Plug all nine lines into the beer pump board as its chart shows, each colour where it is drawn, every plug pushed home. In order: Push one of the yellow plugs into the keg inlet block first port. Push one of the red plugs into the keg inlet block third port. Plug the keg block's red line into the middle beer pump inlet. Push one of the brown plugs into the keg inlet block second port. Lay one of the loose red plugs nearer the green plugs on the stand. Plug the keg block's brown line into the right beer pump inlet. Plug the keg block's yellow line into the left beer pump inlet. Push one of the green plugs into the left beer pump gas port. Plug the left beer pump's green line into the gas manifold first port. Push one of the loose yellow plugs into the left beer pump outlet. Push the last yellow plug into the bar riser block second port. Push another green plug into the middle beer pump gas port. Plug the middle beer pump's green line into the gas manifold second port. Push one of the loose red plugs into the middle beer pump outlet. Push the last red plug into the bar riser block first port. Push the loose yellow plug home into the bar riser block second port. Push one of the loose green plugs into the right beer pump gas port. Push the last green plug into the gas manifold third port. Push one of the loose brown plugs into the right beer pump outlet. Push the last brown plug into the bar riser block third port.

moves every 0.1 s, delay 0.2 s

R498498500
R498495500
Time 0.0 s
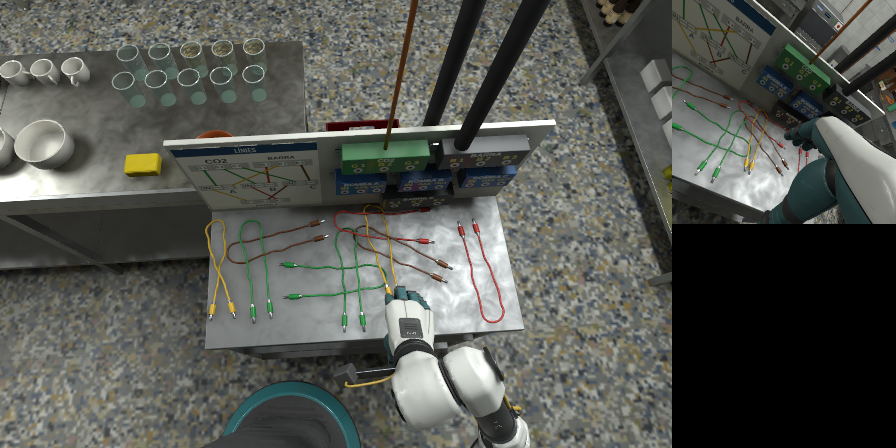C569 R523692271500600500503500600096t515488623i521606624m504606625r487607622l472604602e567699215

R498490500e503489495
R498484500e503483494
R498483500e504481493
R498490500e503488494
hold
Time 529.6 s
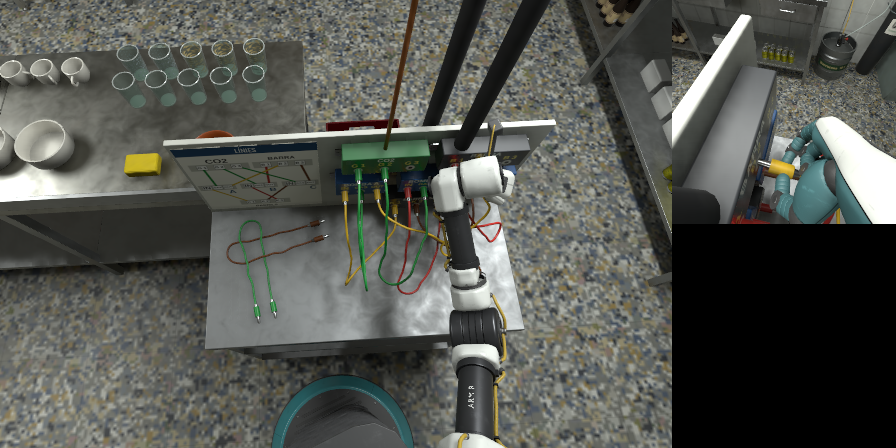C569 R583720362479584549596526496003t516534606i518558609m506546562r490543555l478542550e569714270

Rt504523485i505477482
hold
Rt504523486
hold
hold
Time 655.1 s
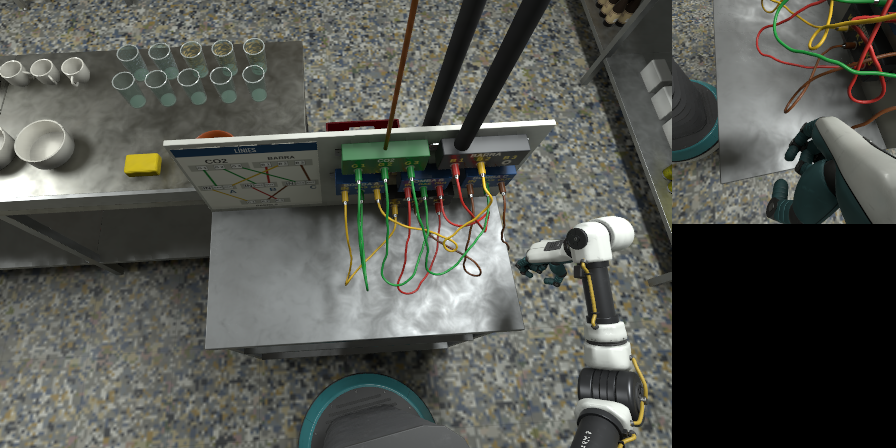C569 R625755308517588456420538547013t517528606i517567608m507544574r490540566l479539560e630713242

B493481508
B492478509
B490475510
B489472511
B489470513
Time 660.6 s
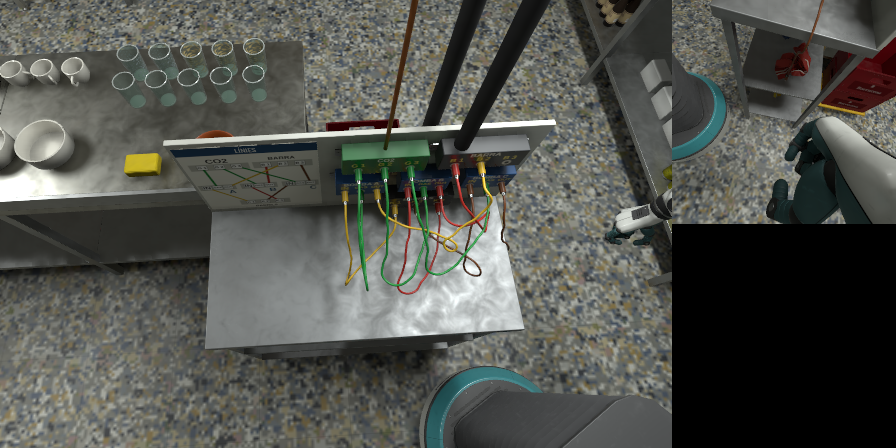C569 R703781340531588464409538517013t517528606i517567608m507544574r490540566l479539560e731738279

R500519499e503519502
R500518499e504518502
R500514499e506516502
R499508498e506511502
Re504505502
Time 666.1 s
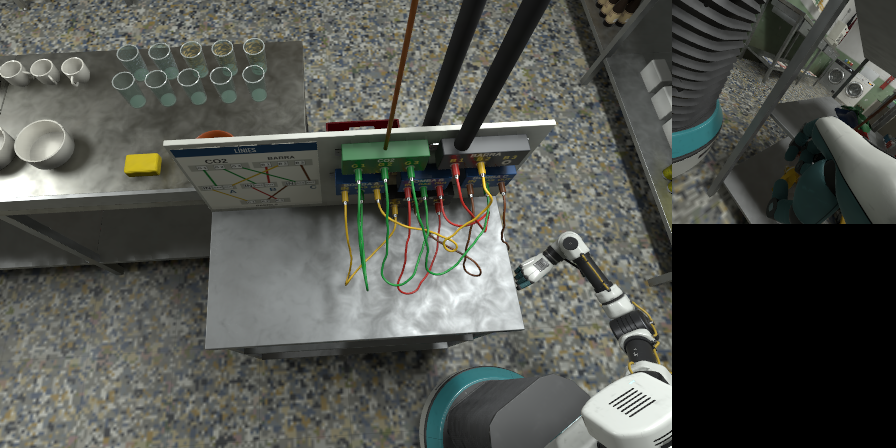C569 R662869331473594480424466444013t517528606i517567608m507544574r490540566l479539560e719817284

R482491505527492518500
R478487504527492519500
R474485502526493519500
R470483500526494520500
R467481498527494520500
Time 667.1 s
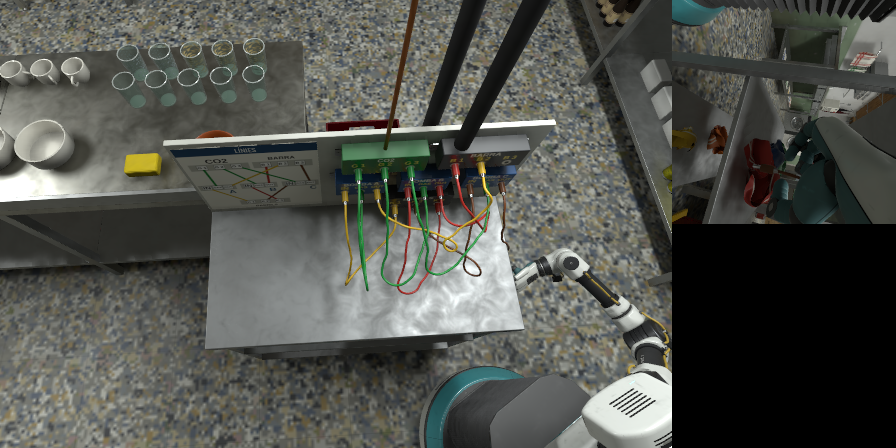C569 R632855335420546538455495411013t517528606i517567608m507544574r490540566l479539560e726817276

R470502505507500505500
R481503503
hold
R499498499500500500500
R500498499
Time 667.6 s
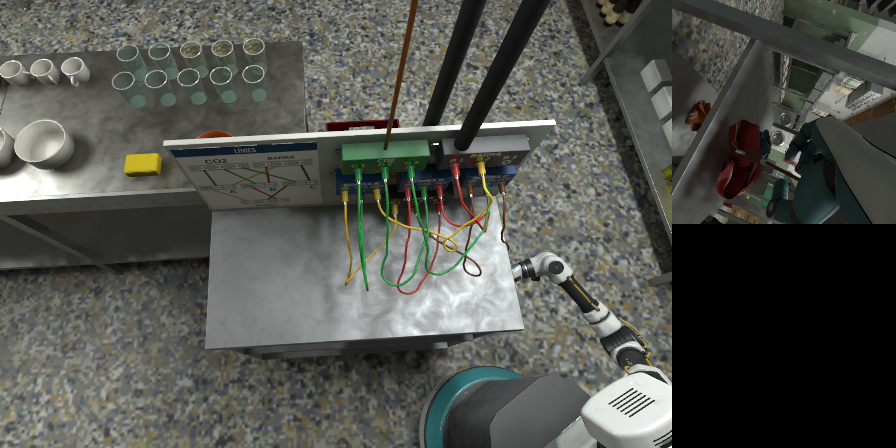C569 R621855337417538542455500411013t517528606i517567608m507544574r490540566l479539560e715826274

hold
R495501497t499494501i499505500
R486506494500500501500
R478510491499501502500
R475512491499501502500
R476513495
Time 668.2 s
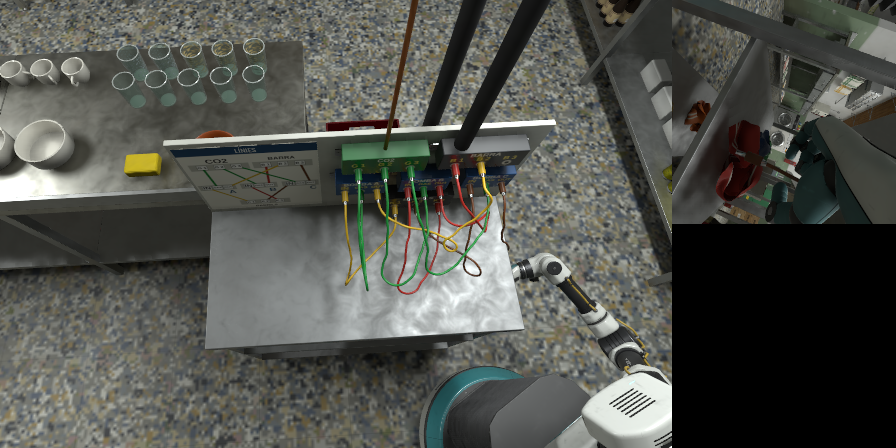C569 R618857336417537542455499411020t516522607i517571608m507544574r490540566l479539560e710829272

R477513502500500501500
R479512507
R481509508
R486506506
R492504503
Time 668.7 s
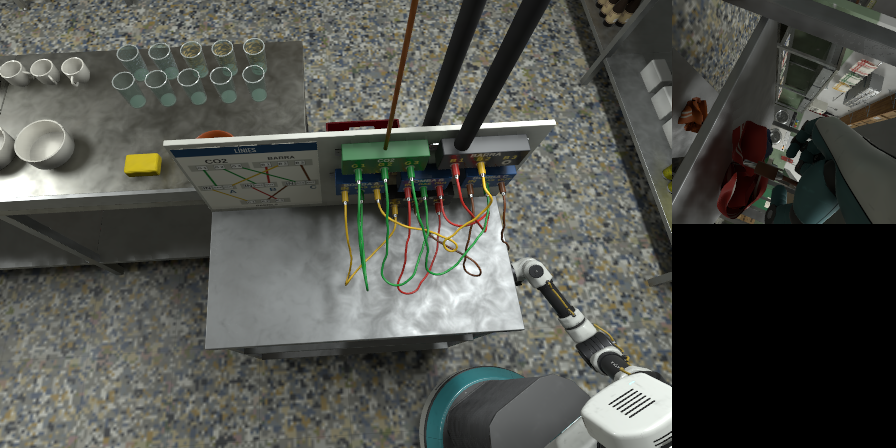C569 R606864337416535542455497411021t516522607i517572608m507544574r490540566l479539560e696834271

R496501501
hold
hold
hold
Rt501505499i501495500
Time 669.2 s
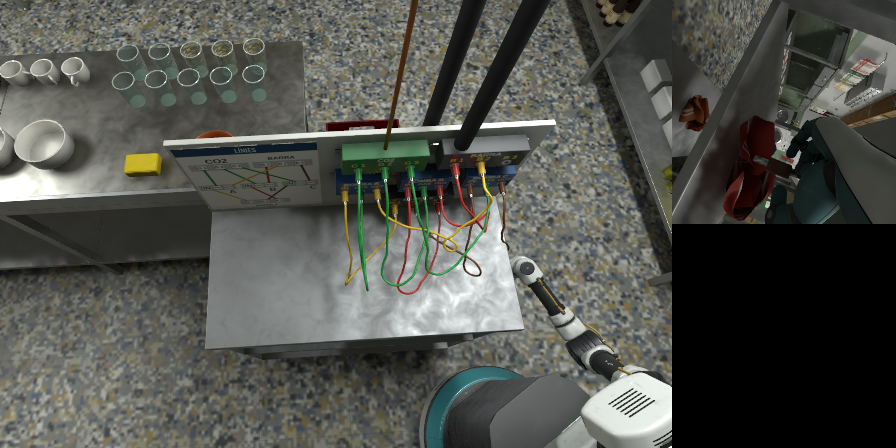C569 R604865338416535542455497411021t516522607i517572608m507544574r490540566l479539560e692835271

hold
R500499499i501495500
Rt500502500i500495500
Ri500495500
Rt500502500i500495500
Rt500503500i500495500
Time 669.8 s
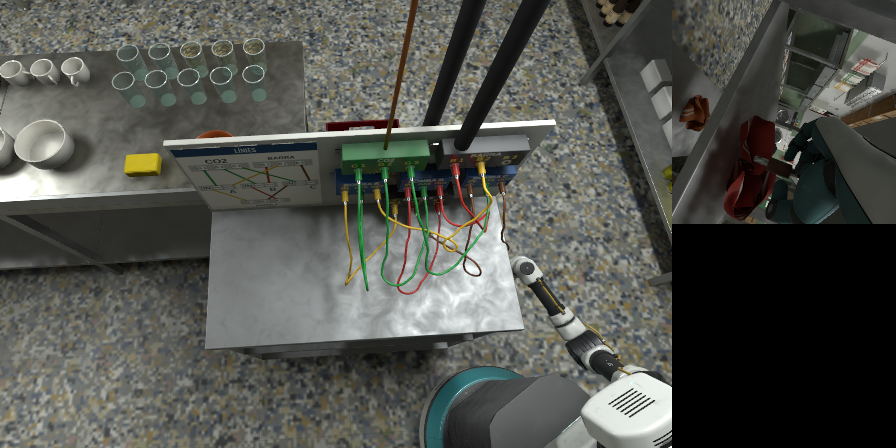C569 R604865338416535542454498411012t517527606i518564608m507544574r490540566l479539560e692835271

Rt500504500i500495500
Rt500504500i500495500
Rt501504500i501495500
Rt501507496i501492495m500500499r500500499l500501499
Rt502515491i503485489m500500497r500500497l500500497
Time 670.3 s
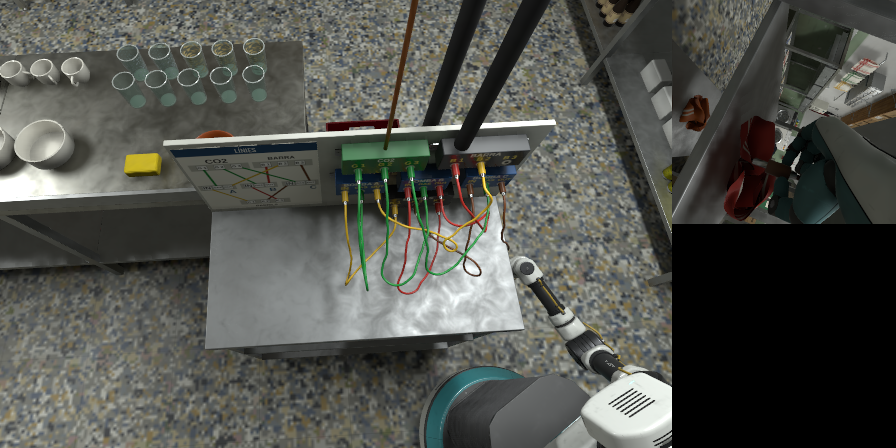C569 R604865338416535542454497411005t517531607i518558609m507544574r490540566l479539560e692835271

Rt503522486i505480484l501500497
Rt502521488i504481486m500500497r500500497l501500497
Rt502522487i504478485m500500497r500500497l501501497
Rm500500497
Rt503522486i505478484m500500497r500500497l500500498
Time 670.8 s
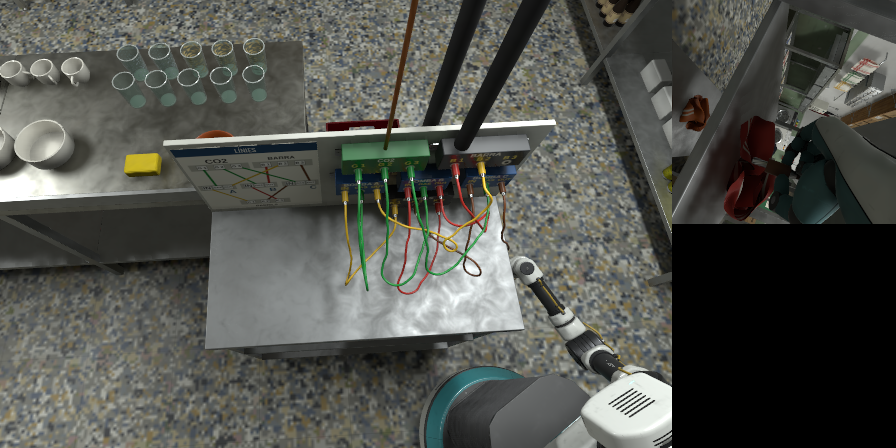C569 R604865338416535542454497411003t518533606i519558608m507544570r490540562l479539556e692835271

Rm500500497l500500498
Rm500500497r500501497l500500498
hold
Rm500501497l500501499
hold
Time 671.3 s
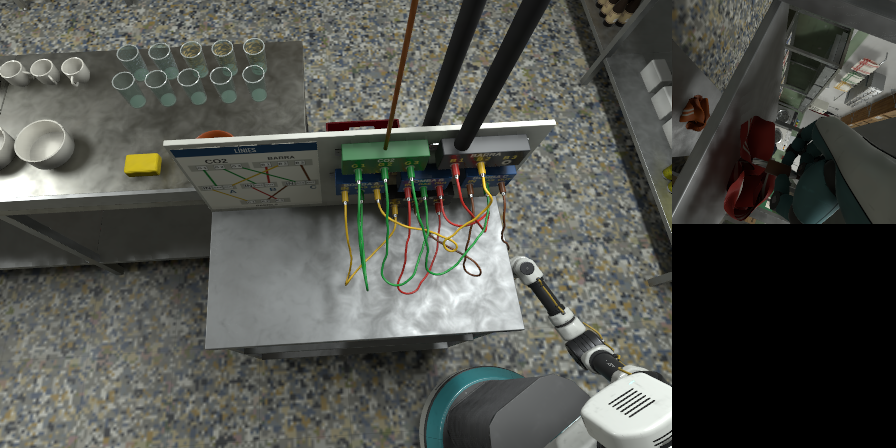C569 R604865338416535542454497411002t517534606i518558608m507544565r490540558l479540553e692835271

Rr500501499l500501499
hold
hold
Rr500501499l500501499
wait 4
R501498500
hold
hold
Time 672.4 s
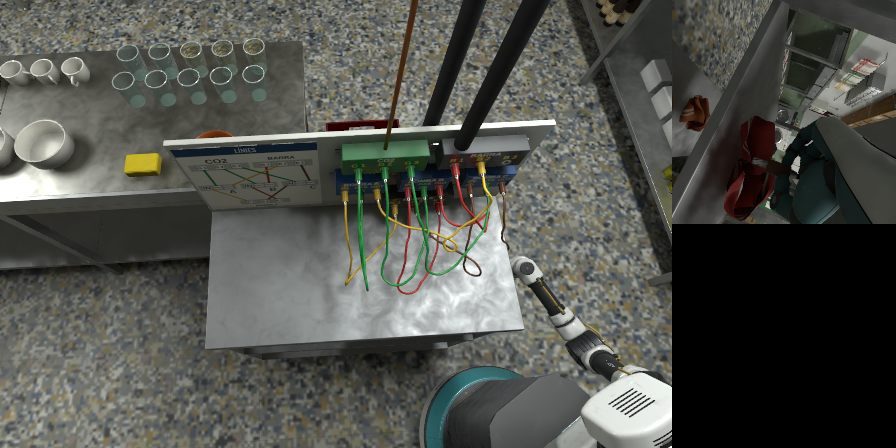C569 R604865338416535542454497411003t517534606i518558608m507545563r490542556l478542550e692835272

hold
R510492495
R523485491
R538478486
R546475483
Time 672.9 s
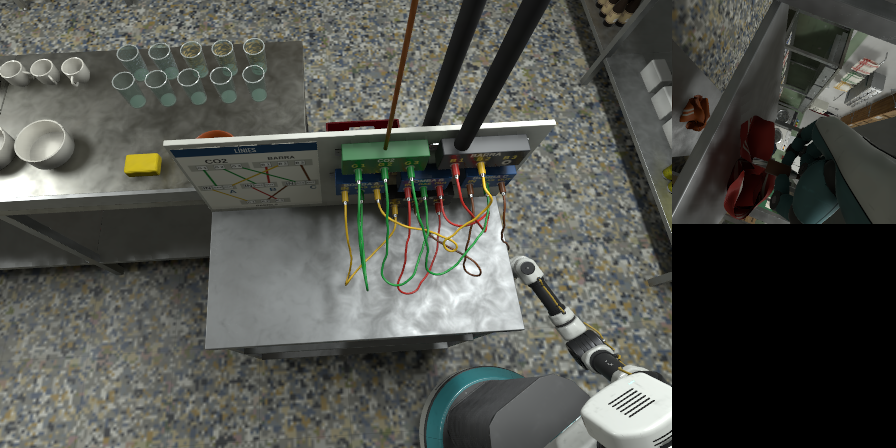C569 R606864337416535542454498411003t517534606i518558608m507545563r490542556l478542550e698834271

R551477480
R551480480
R548485481
R543489483
R532494488
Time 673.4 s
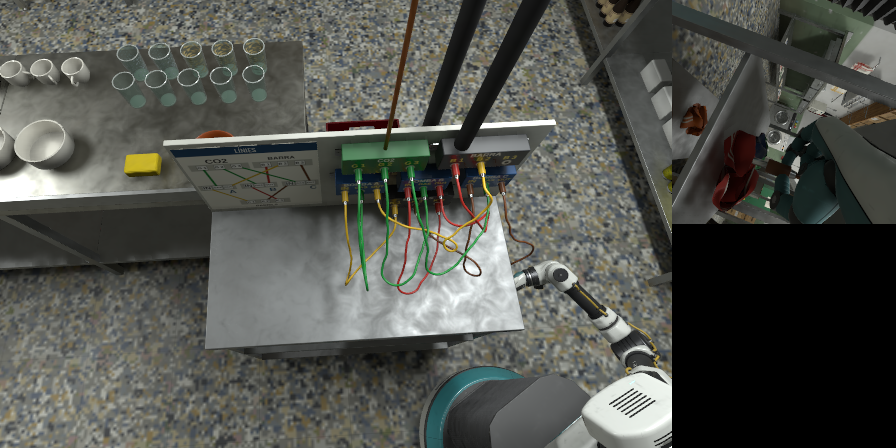C569 R629854329417536542454498411003t517534606i518558608m507545563r490542556l478542550e731816271

R521496492
R510497496
hold
hold
hold
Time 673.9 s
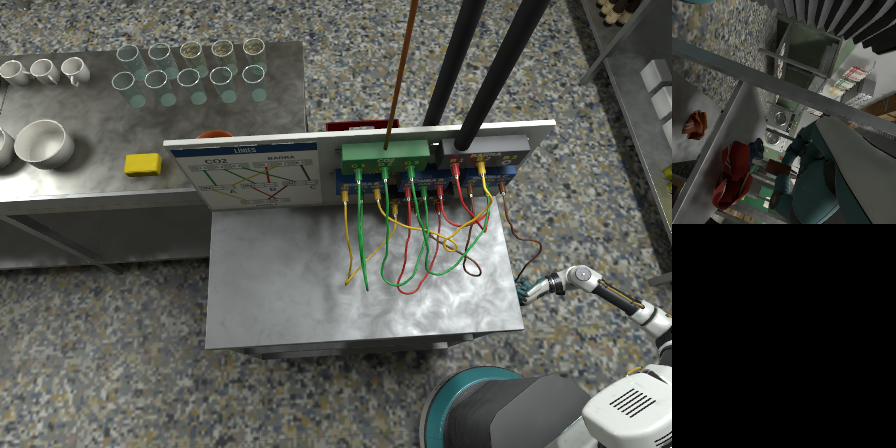C569 R641852325416536542454498411003t518534606i518558608m507545563r490542556l478542550e742802274

R500497499
R500494499e498499498
R500490499e498497496
R500485500e496495494
R500481499e495493492
R499477499501500500500e494490491
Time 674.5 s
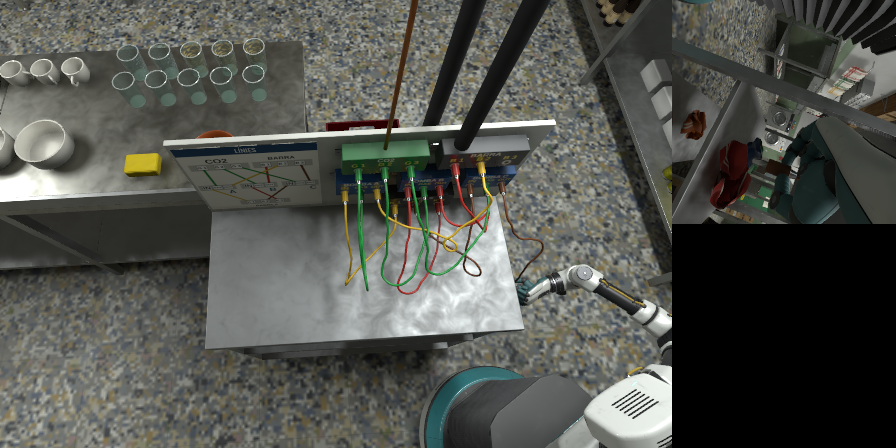C569 R641850325416535542454498411003t518534606i518558608m507545563r490542556l478542550e741800273

R500474499e495487491
R500471499e496484493
R500469499e497482494
R499471499500500500500e495483494
R500475499e494485493
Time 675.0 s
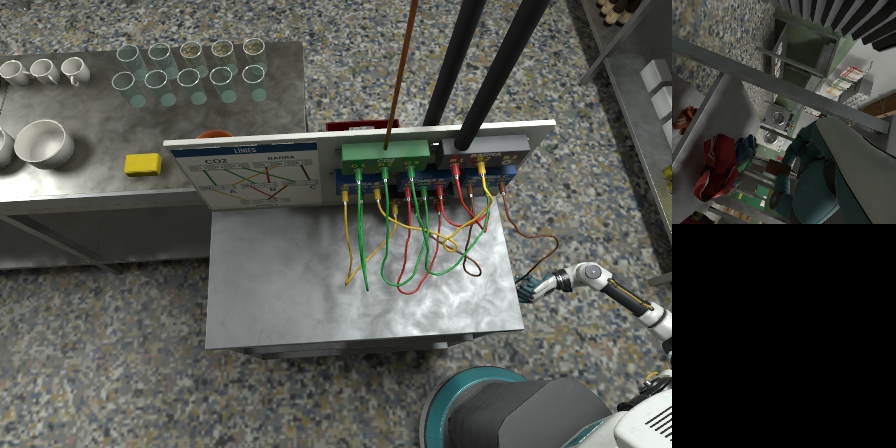C569 R641838325416535542454498411003t518534606i518558608m507545563r490542556l478542550e740792269

R500477500e493486493
R500476499e494484494
R500476499e494484494
R500476499e494483494
R500476499e494483495
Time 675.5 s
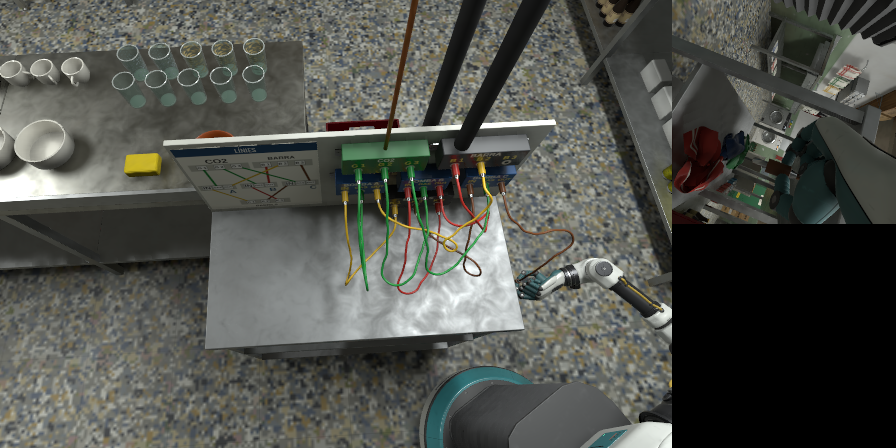C569 R641826325416534542454498411003t518534606i518558608m507545563r490542556l478542550e737785266

R499474499e496481496
R500477498e495483496
R500476499e496481496
R500477499e495481496
R499475499e496480497
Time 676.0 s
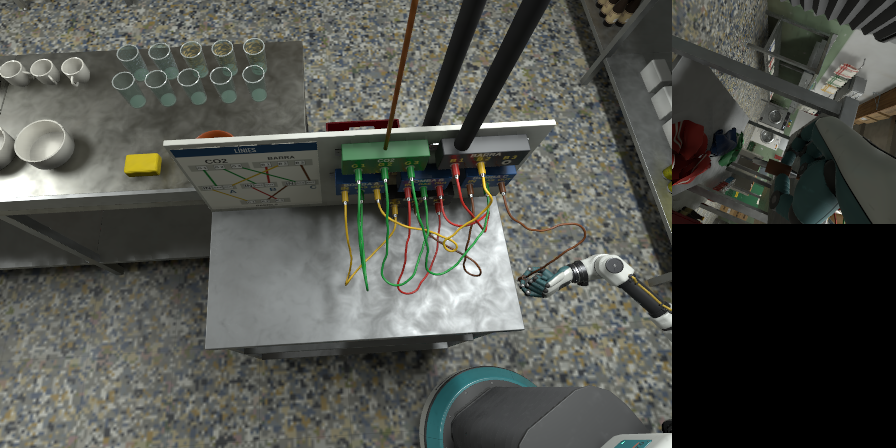C569 R641815325416534542454498411003t518534606i518558608m507545563r490542556l478542550e735776264

R499476498e496480497
R500476499e496480497
R500476499e497479497
R500476499e497479498
R499477499e497480498
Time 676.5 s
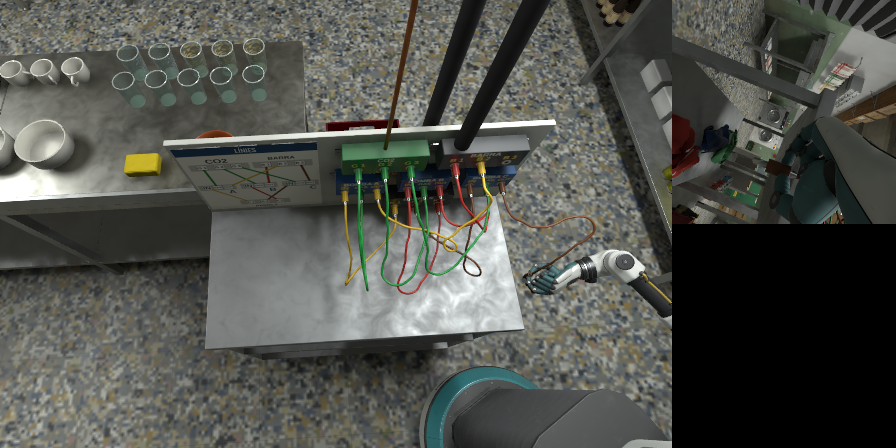C569 R641804325416534542454498411003t518534606i518558608m507545563r490542556l478542550e733766262

R500478499e497480498
R500477499e497479498
R500475499e497478499
R499475499e497477499
R499476499499500499500e497477499
